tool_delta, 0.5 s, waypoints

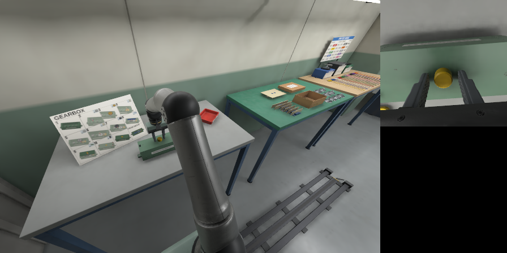R -187 555 589, 0 100 0, -89 0 -45, 44. Base. Camera 651, 0 62 78, 100 0 0

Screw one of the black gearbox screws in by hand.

R500509480500500432481
